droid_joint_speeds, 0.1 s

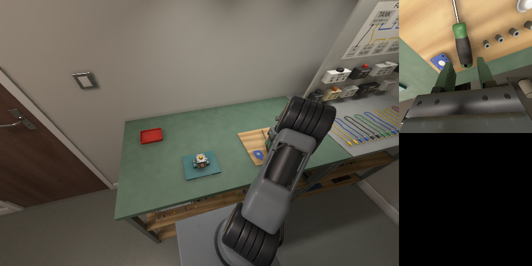R joints 47 41 91 0 49 -31, 405 -370 83, 0 1 -100, -28 -96 0, 44. Torso joints 567. Base. Head -15 47. Camera 17 146 714, 66 -18 -73, -26 -97 0

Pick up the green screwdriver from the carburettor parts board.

[-0.01, 0.18, 0.03, 0.00, -0.20, 0.01, 0.53, 0.000, 0.000, 0.000, 0.00, 0.00, 0.00]
